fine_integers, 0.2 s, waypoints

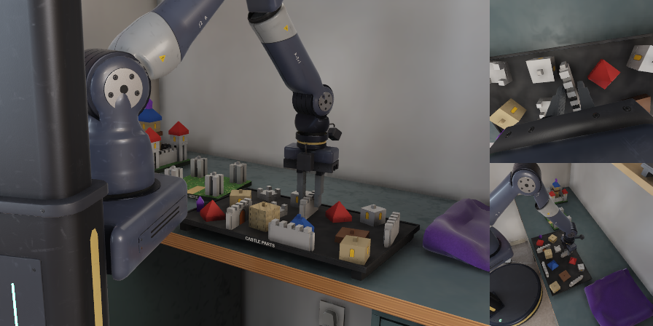R 428 -293 796, 0 -1 -100, -23 -97 0, 26. Base. Camera -829 -439 1202, 94 22 -25, 23 -97 1
42762,-29314,79594,31165,-3565,34,2592,0,0,0

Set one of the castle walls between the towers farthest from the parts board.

42730,-29308,79602,31140,-3700,55,0,-45,8,-1
